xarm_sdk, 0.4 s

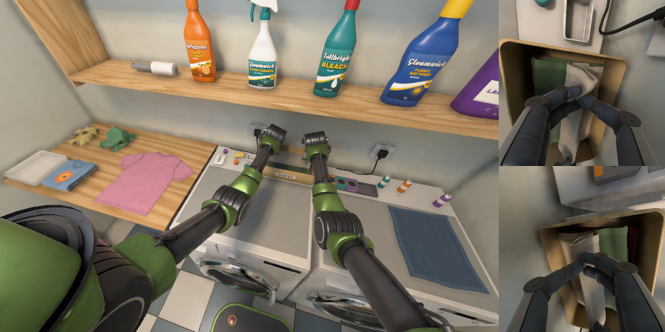R 847 -80 111, 28 0 -96, -96 7 -28, 0, tips 0 -6 141, 12 7 144, -12 8 144. L 846 87 110, 28 0 -96, 96 7 28, 0, tips 0 6 140, 12 -8 144, -12 -7 144. Base. Camera 114 22 756, 66 19 -73, 27 -96 0
right.set_servo_cartesian([847.2, -79.6, 111.4, -163.6, 1.2, -93.9])
right.set_gripper_position(0)
right.move_thumb(0.0, -5.6, 141.0)
right.move_index(11.5, 6.5, 143.6)
right.move_middle(-11.5, 8.3, 143.7)
left.set_servo_cartesian([846.1, 86.5, 110.3, 163.7, 1.0, 93.6])
left.set_gripper_position(0)
left.move_thumb(0.0, 5.6, 140.4)
left.move_index(11.5, -8.2, 144.4)
left.move_middle(-11.5, -7.1, 144.3)
base.move(0.0, 0.0, 0.0)

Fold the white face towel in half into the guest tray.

right.set_servo_cartesian([822.9, -80.1, 93.8, -171.5, 0.4, -94.1])
right.move_thumb(0.0, 15.9, 127.4)
right.move_index(11.5, -11.0, 134.2)
right.move_middle(-11.5, -10.8, 133.9)
left.set_servo_cartesian([822.6, 86.3, 93.3, 171.6, 0.5, 93.8])
left.move_thumb(0.0, -15.3, 127.3)
left.move_index(11.5, 12.4, 133.5)
left.move_middle(-11.5, 12.2, 134.0)
base.move(0.0, -0.1, 0.0)
